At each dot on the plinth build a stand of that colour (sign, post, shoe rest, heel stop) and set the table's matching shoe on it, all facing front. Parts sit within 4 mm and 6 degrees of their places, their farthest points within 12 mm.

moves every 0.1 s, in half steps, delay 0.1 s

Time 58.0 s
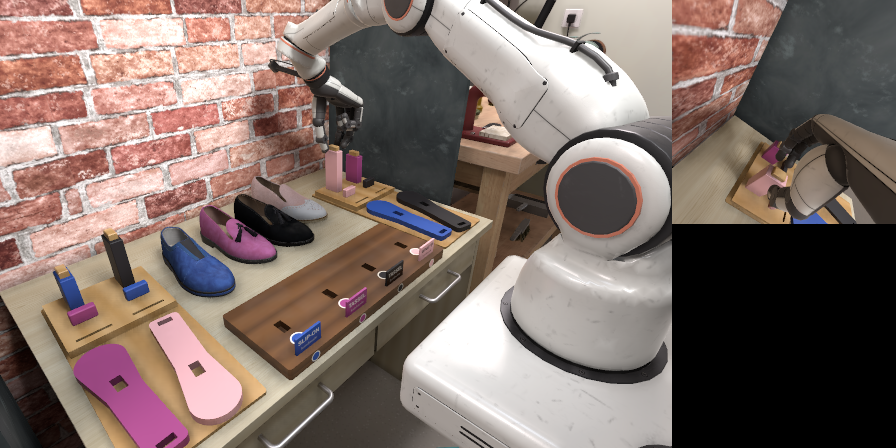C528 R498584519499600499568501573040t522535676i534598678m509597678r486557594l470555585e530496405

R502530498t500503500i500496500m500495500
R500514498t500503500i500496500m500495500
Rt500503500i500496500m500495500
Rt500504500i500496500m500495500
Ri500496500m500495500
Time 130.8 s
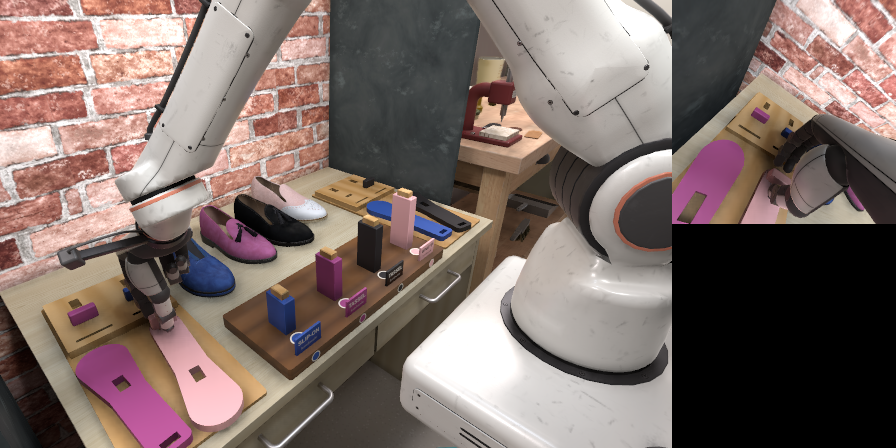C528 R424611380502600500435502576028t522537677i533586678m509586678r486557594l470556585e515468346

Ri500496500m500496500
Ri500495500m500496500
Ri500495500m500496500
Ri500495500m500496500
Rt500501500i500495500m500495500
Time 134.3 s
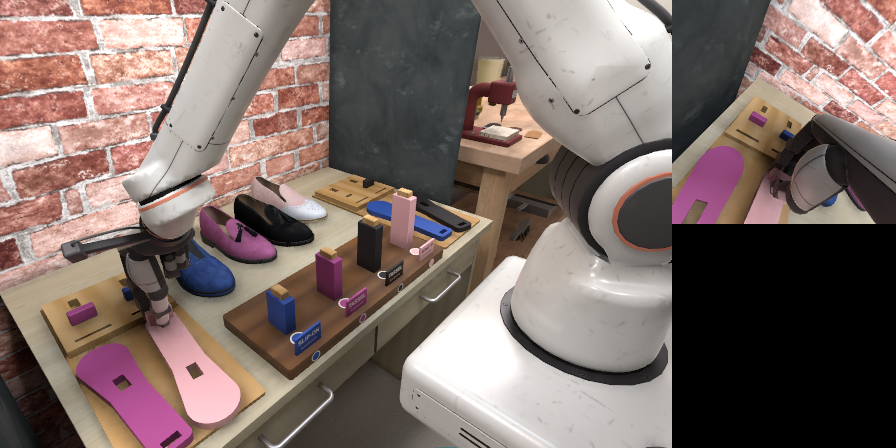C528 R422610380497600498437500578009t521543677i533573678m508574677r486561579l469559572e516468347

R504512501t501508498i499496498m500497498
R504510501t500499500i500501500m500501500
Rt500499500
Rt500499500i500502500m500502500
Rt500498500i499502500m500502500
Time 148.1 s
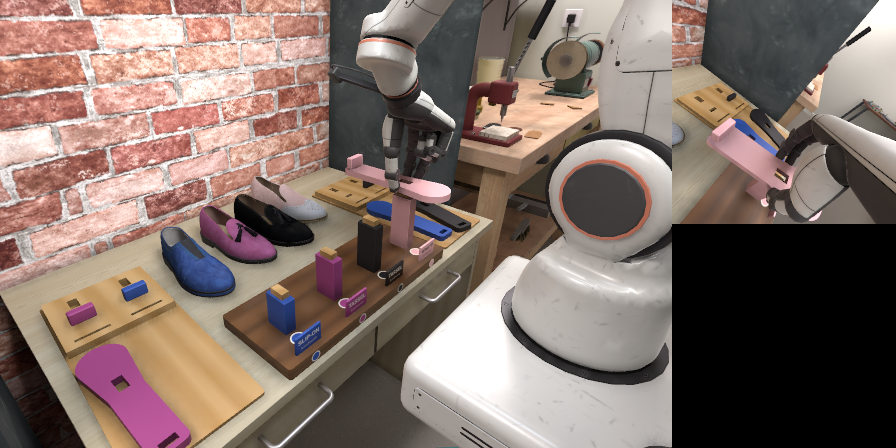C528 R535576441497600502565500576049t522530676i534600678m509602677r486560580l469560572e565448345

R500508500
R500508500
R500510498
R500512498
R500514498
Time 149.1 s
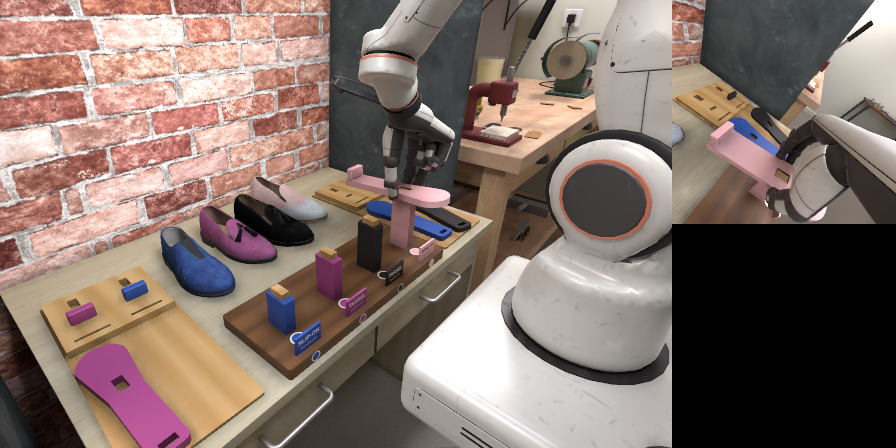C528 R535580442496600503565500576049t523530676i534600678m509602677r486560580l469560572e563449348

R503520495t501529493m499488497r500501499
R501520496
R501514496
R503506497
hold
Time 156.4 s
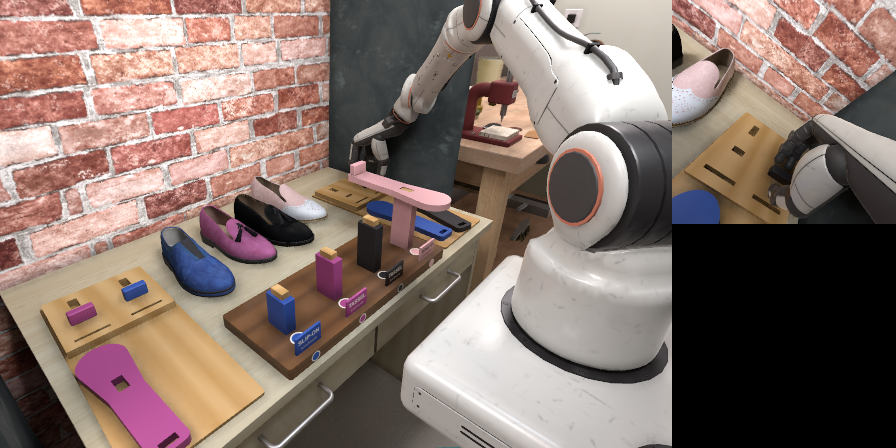C528 R523610526499600499426500567031t522538677i534590678m509592678r486557594l470555585e562499417

Rt500504500i500494500m500495500
Rt499505500i500494500m500495500
Rt499505500i500494500m500495500
Rt500505500i500494500m500495500
Rt500505500i500499500m500495500
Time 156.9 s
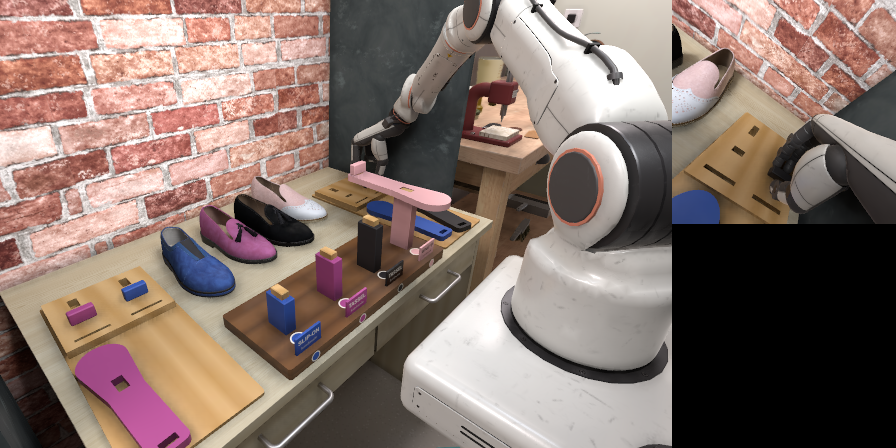C528 R523610526499600499426500567016t521545677i534581679m509584678r486557594l470555585e562499417

Rt500505500m500495500
R501498496t500500499m500495500
Rt501506498i499493498m500498498
Rt502517495i498488496m500493496r500500496l500501497
Rt503528491i497485495m499489494l501500496
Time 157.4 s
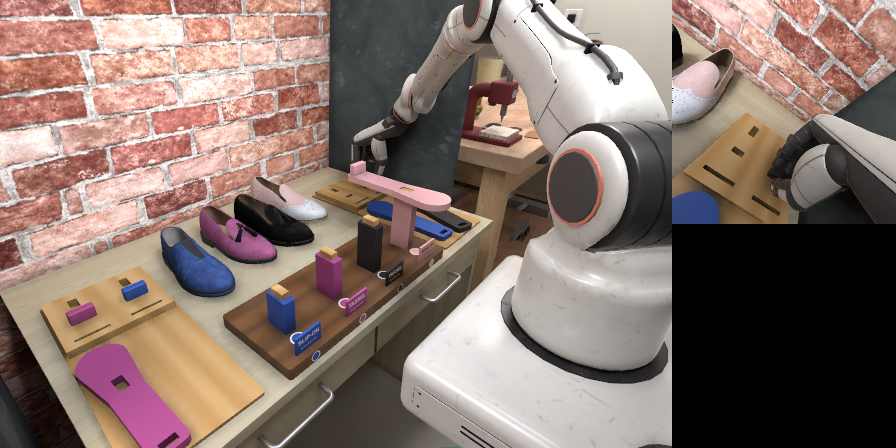C528 R523610526499600499426500567011t521547676i534580678m509580678r486557594l470555584e562499417

Rt503529490i496485495m499488494r500500496l501501496
Ri496484494m499487494r500500496l501501496
Rr500500496
R500494498r500501496l500501497
R500480498r500501496l500501497
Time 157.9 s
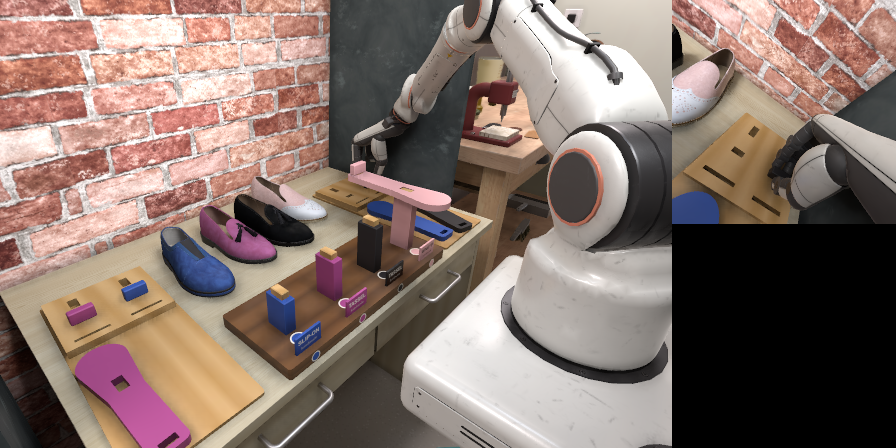C528 R523610526499600499426500567009t521549676i534579679m509580678r486557587l470557578e562499417

R503468497
R514468483500504500500r499501496l500501497
R530476465500506500500
R553482442500508500500
R572486419500510500500r500502498l500501498
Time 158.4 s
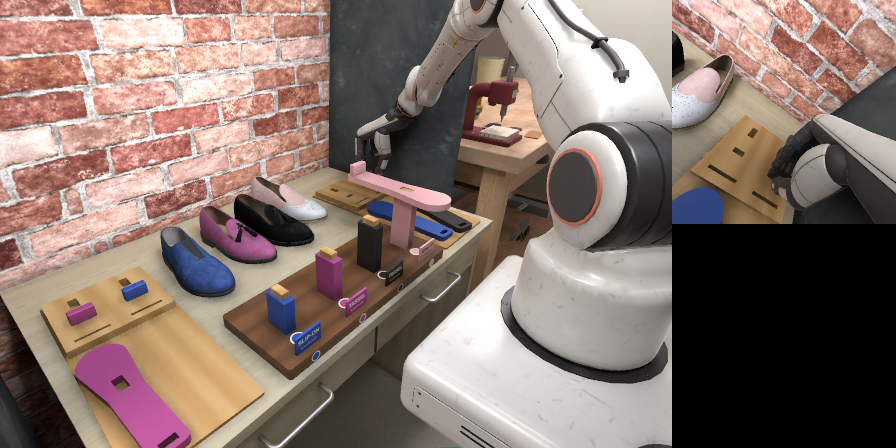C528 R528604521499600499428500569009t521549676i534579679m509580678r486558582l469559574e565488411

R585492406498514500500
R589496400498514500500
R591496399498514500500r499502499
R591494399497516497500
R590498396497516497500
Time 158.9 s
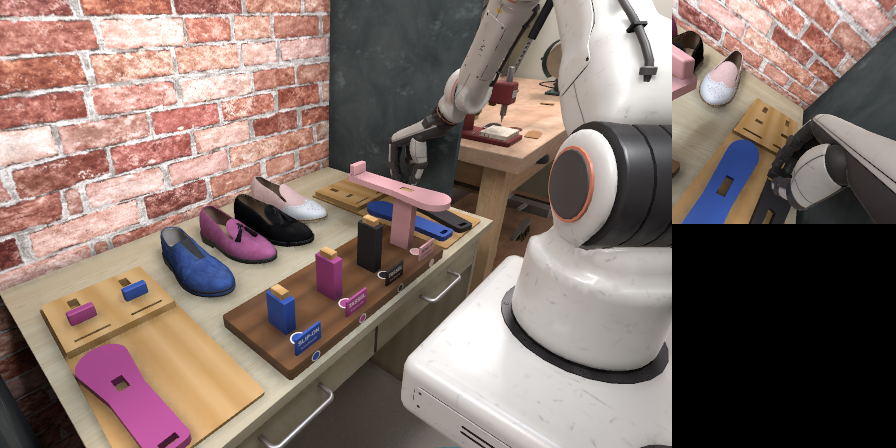C528 R551602496498600501438498578009t521549676i534579679m509580678r486561580l469560572e574469394

R587502398496512499500
R583508407496508499500
R575512416496506499500
R555512434496504499500
R538510455
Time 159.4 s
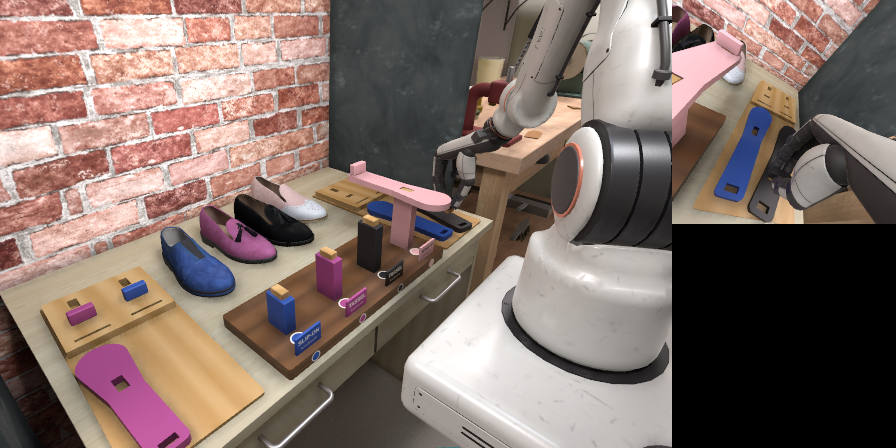C528 R573604471498600501446498584009t521549676i534579679m509580678r485561579l469560572e582461382

R519506477498500498500
R506504493
hold
R498500500498500500500
hold
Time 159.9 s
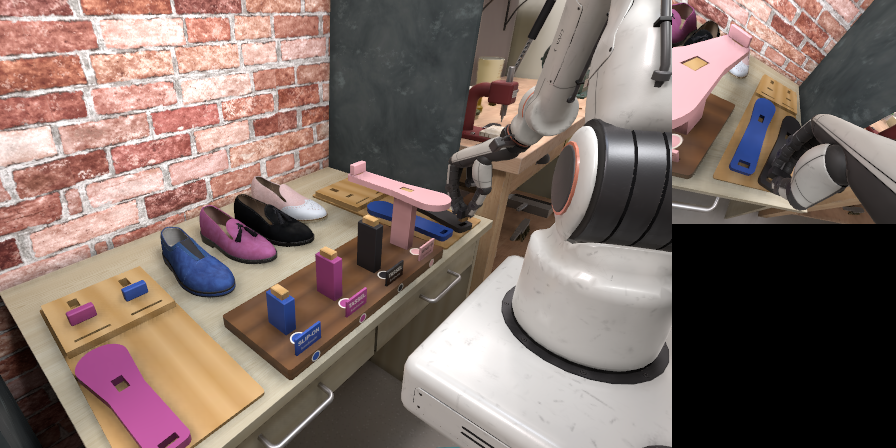C528 R577605467499600500447499585009t521549676i534579679m509580678r485561579l469560572e583460381

hold
hold
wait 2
R502500500
hold
hold
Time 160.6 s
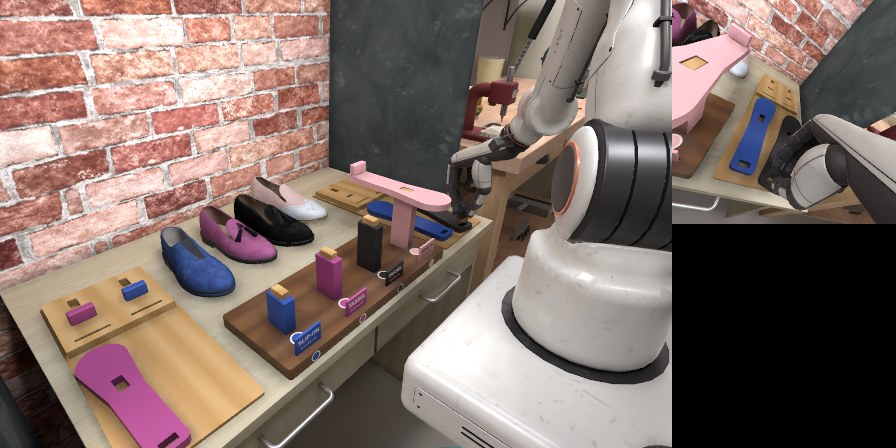C528 R578605467499600500447500585009t521549676i534579679m509580678r485561579l469560572e583461381

hold
R498500498500502500500
R498504500498504500500
R500508500498504500500
R500510500498504500500
R500510500
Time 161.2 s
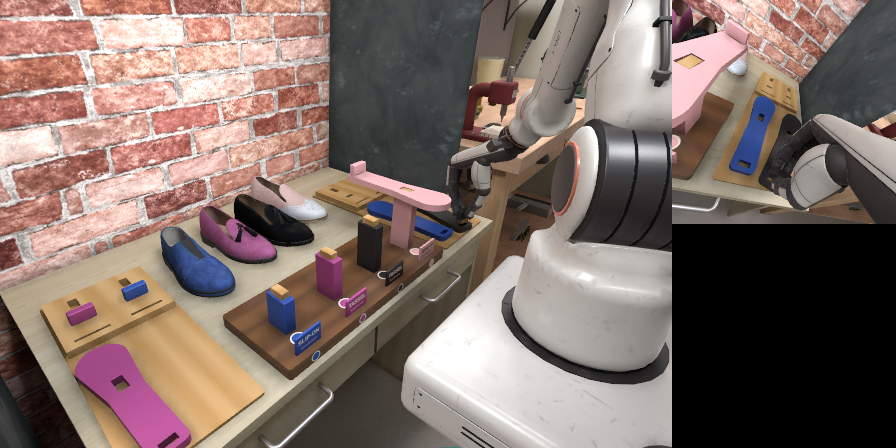C528 R577607467499600498449501586009t521549676i534579679m509580678r485561579l469560572e583461382

R500508500
R500508498
R498512498
R498514498
R501516496
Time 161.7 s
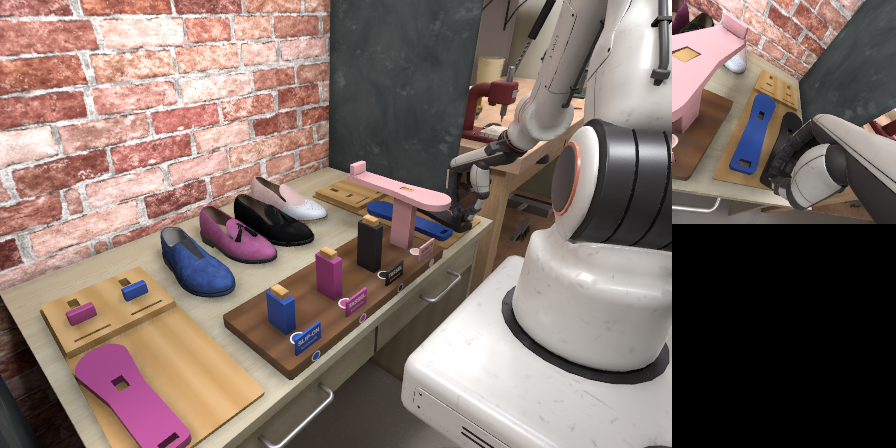C528 R577609468499600498450501586009t521549676i534579678m509580677r485561579l469560572e583462384

R501518496
R501520496
R500516498t505528490i497486495
R500520498
R499522496
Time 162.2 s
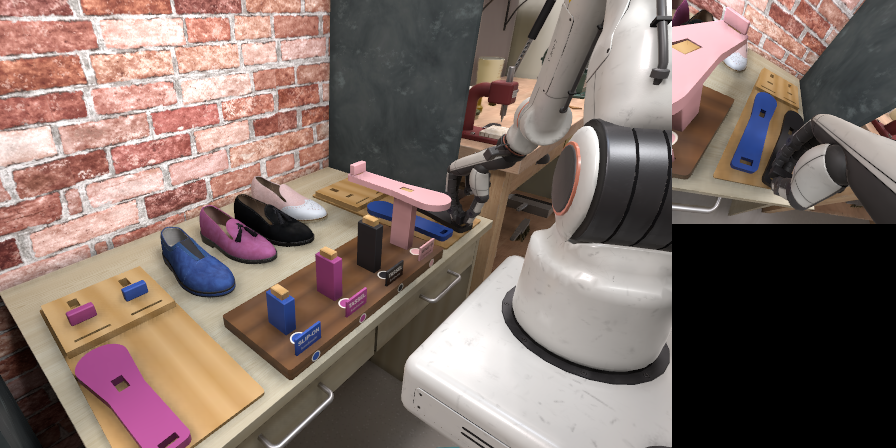C528 R577611468499600498450501586009t521549676i534578678m509579677r485561579l469560572e584463386

R499522496t503529489i497486494
R499526496
R501530494
R501534494
R502538492
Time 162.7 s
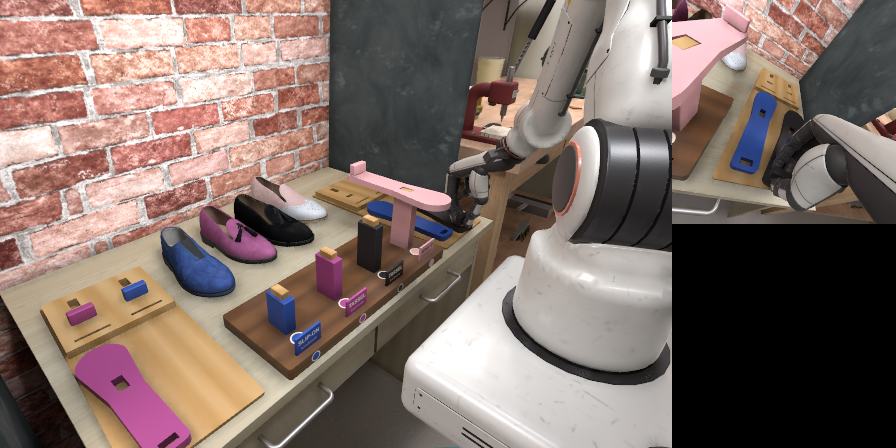C528 R577612468498600500450499586009t521547677i533576677m509577676r485561579l469560572e584464386

R500500502500500500500
hold
hold
hold
hold
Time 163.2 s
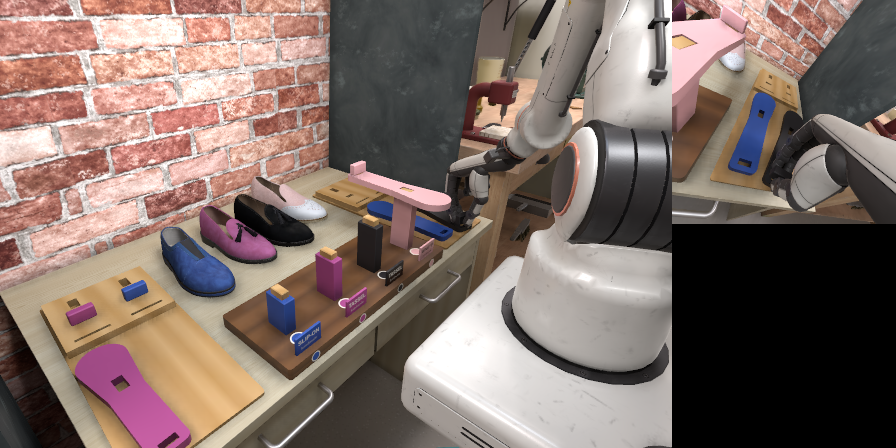C528 R577612469497600500450499587009t521547676i533577677m509578677r485561579l469560572e584464386

hold
R498492498
R498486498
R500486498
hold
hold
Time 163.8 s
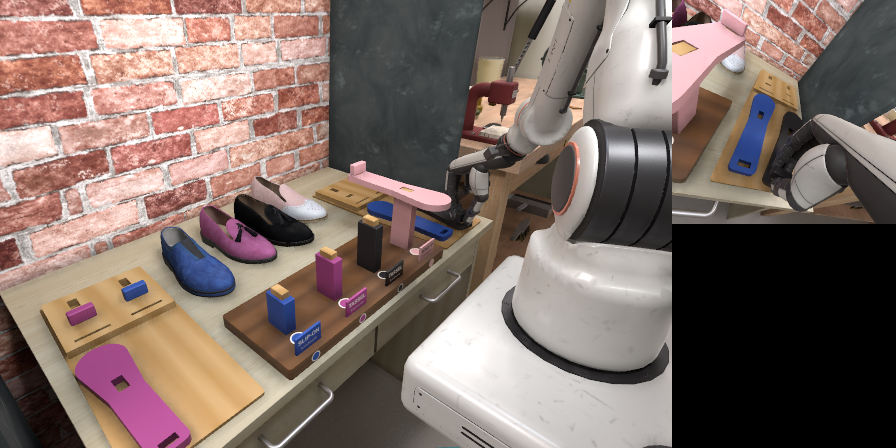C528 R577610469498600500450499587009t521547676i534577677m509578677r485561579l469560572e584463385

hold
R498506498t501515496i498493498m499495498
R498514498t500501500i500499500m500499500
R500512500t500499500i500501500m500501500
Rt500499500i500502500m500502500
R500502498t500499500i500503500m500503500
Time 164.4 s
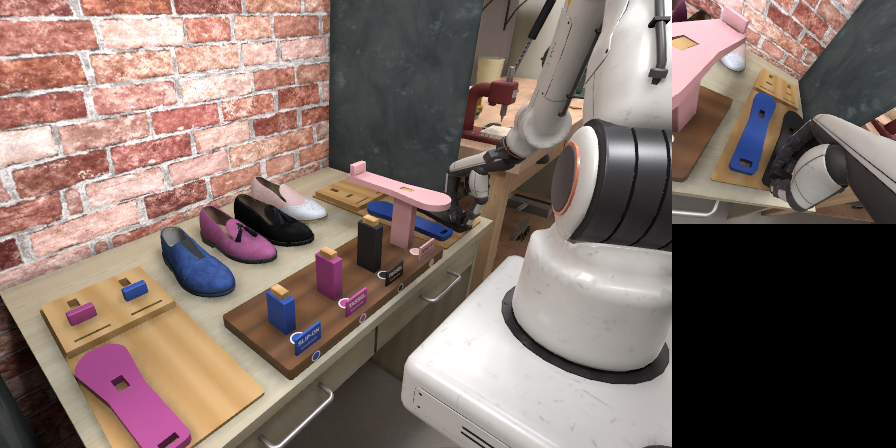C528 R577612469497600500450499587012t521544677i533577677m509579677r485561579l469560572e584464386

Rt500498499i500504500m500503500
Rt501493499i501516501m500510500r500497504l501498504
Ri501518501m500512501r501496505l500498504
Rt500497500i500518500m500512501r500497509l501497508
Rt500501500i500512500m500508501r500499507l500499505
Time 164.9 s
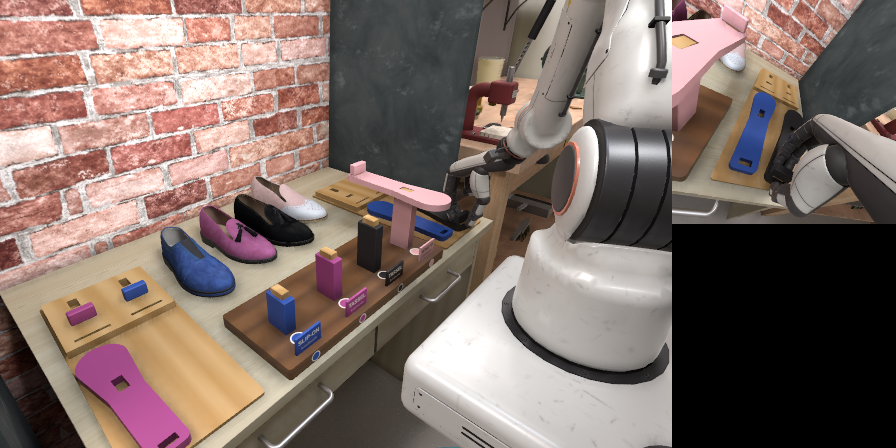C528 R577612469498600500450499587032t522538676i534591677m509590677r486558584l469557576e584464386

Ri500507500m500506501r500499505l501500505
Ri500503501r500500503l501500502
Ri500500501r500500503l501500502
Ri500498501r500500503l500500502
Ri500496501m500502502l500500502
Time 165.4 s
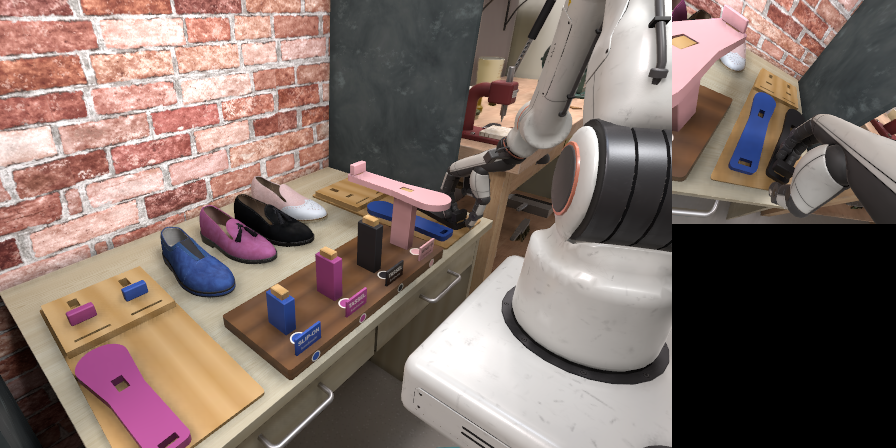C528 R577612469497600500450499587037t521539676i533600678m509596677r486557592l470556582e584464386

Ri500495500
Ri500495500m500500501l501499501
Ri500496500
R499502496498498498500t500503501i500495500m500495500
R499498494501496494500i500493500
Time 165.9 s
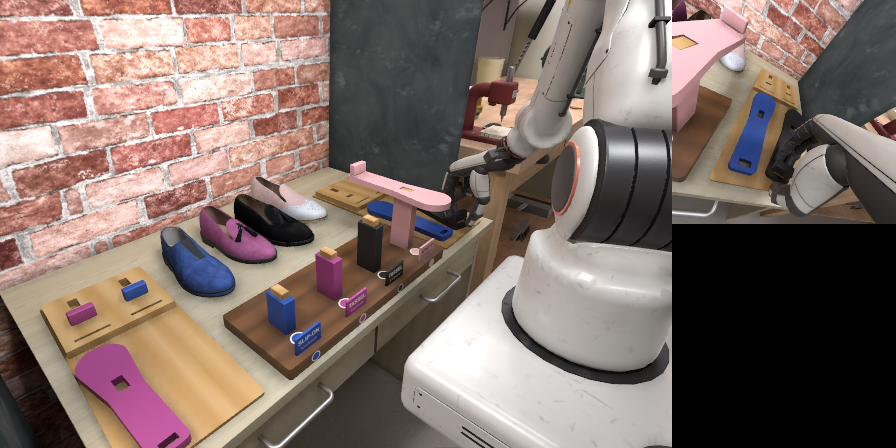C528 R577612469498600500450499586034t521539676i533594679m509595678r486557593l470556584e584464386

R502494490502496490500t500503500i500493499m500494499
R502492490504496489500t500505500i500493500m500494500
R501492494504496491500t500505500i500499500m500495500
Ri500501500m500495500
Rt500505500m500494500
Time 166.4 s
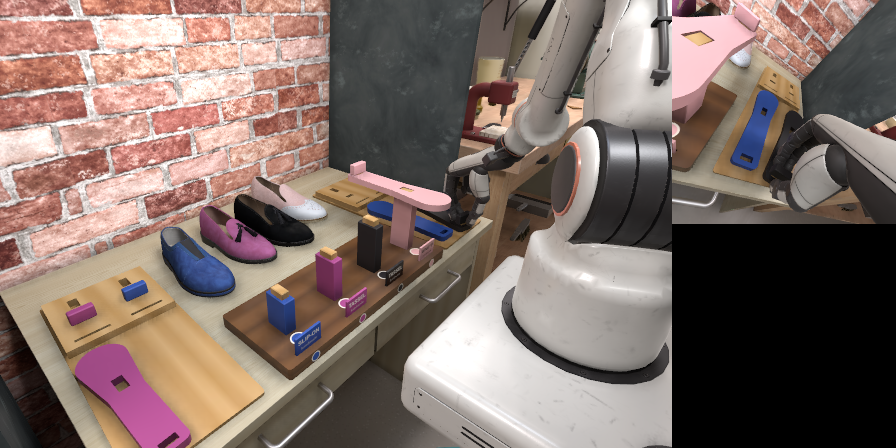C528 R578610468505600503447500585019t522546677i534586678m509586678r486557593l470556584e582462383

Rt500505500
Rt499505500m500494500
R498498498t500506498i500496499m500497498
Rt501517494i499491497m499492495r500501497l500501497
Rt503526490i498487496m499488493r500500496l501500496
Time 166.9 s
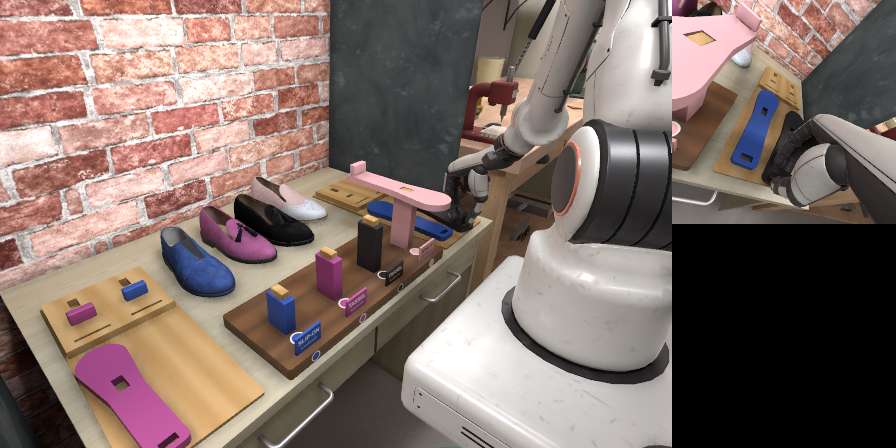C528 R578610467505600503447501585012t522550677i534585678m509582679r486557593l470556584e582462383

R500498500t502526490i498489496m499486493r500500496l501501496
Ri498489496m499485493r500500496l501501496
Rr500500496
Rr500501496l500501497
R500500498r500501496l500501497
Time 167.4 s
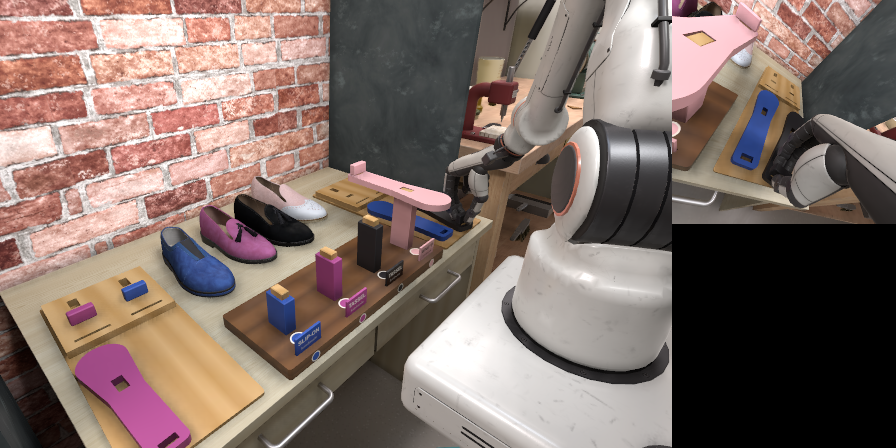C528 R578610468505600503447501585009t522552676i533583677m509582678r486557587l470557578e582462383

R500506498500500502500
R500512500499498504500r500501496l500501497
R500516500
R500524498498498502500
R501526496497498503500t502526490r499502498l500501498
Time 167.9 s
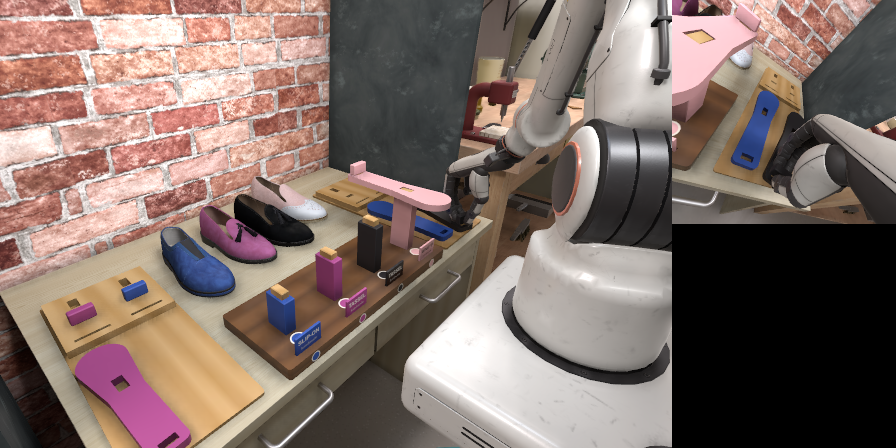C528 R578612468503600503446500584009t522552676i533583676m509581677r486558581l469559574e583463385

R503530497m499488495
R503536495496498501500
R503542495r500502499
R504542493496498499500
hold
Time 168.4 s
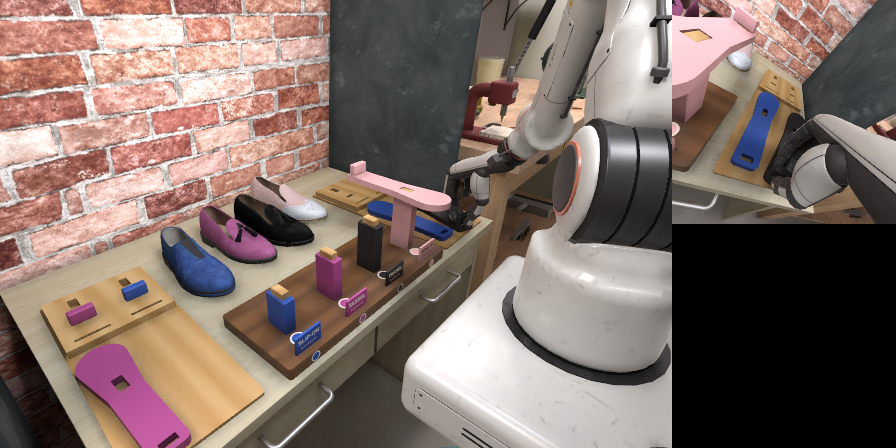C528 R578612468499600502445498584009t522549676i533580675m508579676r486561579l469560572e585464387

hold
R501512496497500497500
R498488498500500500500
R498484500
hold
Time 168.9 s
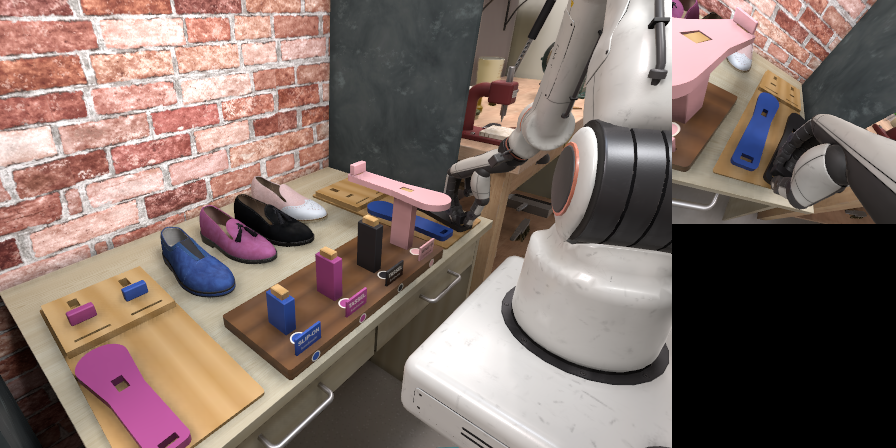C528 R578611468498600503445497584009t522550676i533582676m508580677r486561579l469560572e585464385

hold
hold
R500506500t502521493i499492498m500491496
R500514500t500507498i500497499m500497499
R498512498t500499500i500501500m500501500
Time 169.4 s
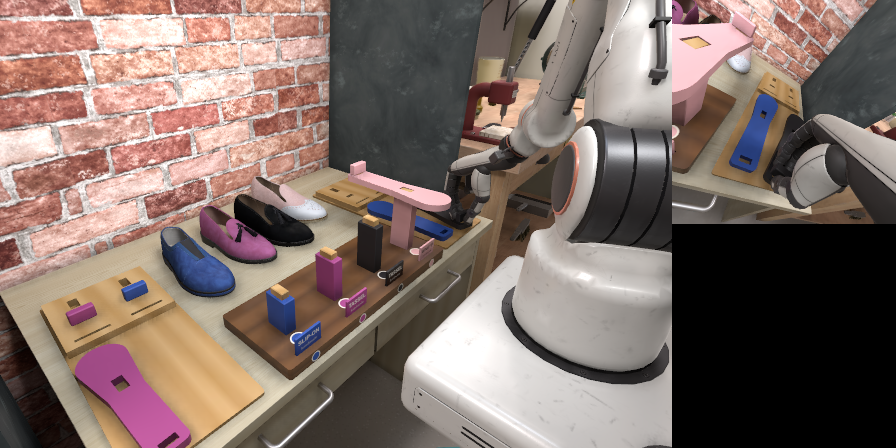C528 R578612469499600502445497584009t522550676i533582677m508580677r486561579l469560572e585464386

Rt500499500i500502500m500502500
Rt500499500i500503500m500502500
Rt500498499i500503500m500503500
Rt500494500i500508501m500508501r500499502l500499502
Rt500491500i500513502m500513501
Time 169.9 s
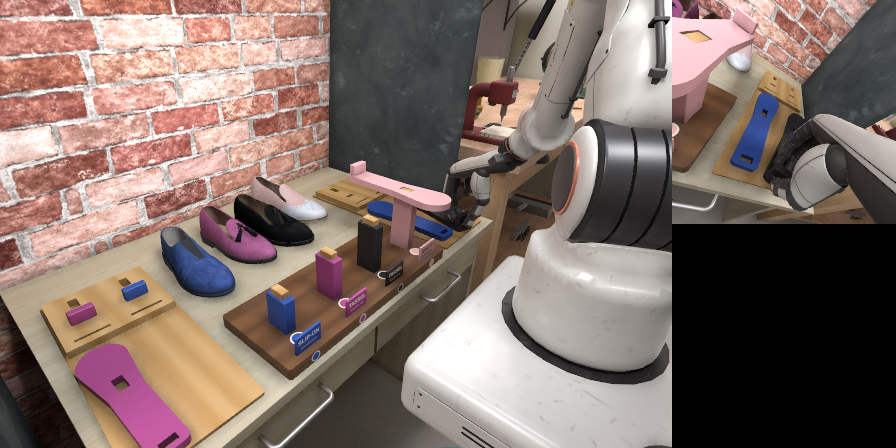C528 R578612469499600503445497584017t522546676i533585676m508584676r486561580l469560572e585464386

Rt500494500i501515502m501514501r500497508l501497507
Ri501515502m501511501r500498505l502496506
Ri501512502m501506501r500496506l501498507
Rr500497505l501499505
Ri501506501m500500501l500501504
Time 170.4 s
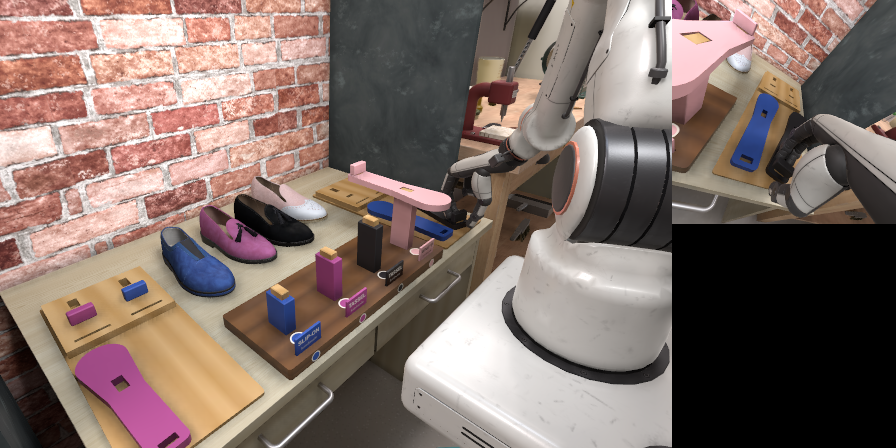C528 R578612469498600503445496583038t522540676i533600678m509599678r486556589l470556581e585464386

Ri501504501m500499501r500500503l500500503
Rm500498501r500501502
Ri500501501m500497501r500501502
Ri500500501m500497500
Ri500499500m500496500r500501502
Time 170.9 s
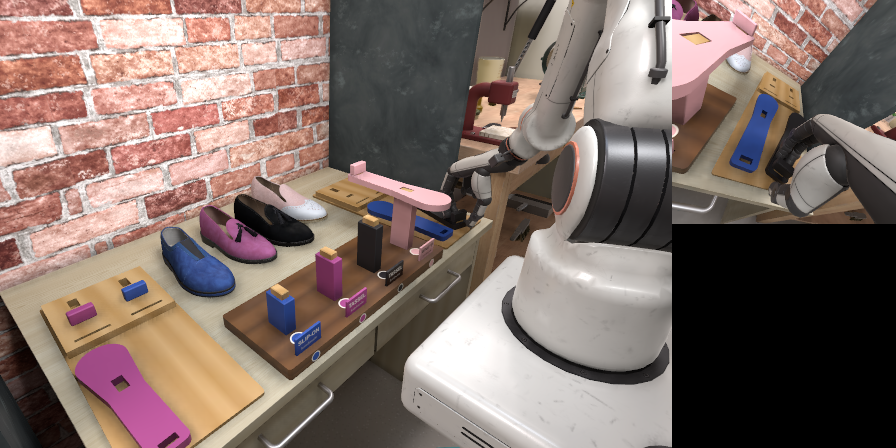C528 R578612469498600503445496583038t522540676i534602679m509597679r486556593l469556584e585464386

R501506496i500498500
R501496496t499492501i500506500m500506500
R500476498497502497500t499486500i500513499m499514499
R499462506493506494500t500486500i499514499m499516499
R495464513487512493500t500491500i500505500m500509500
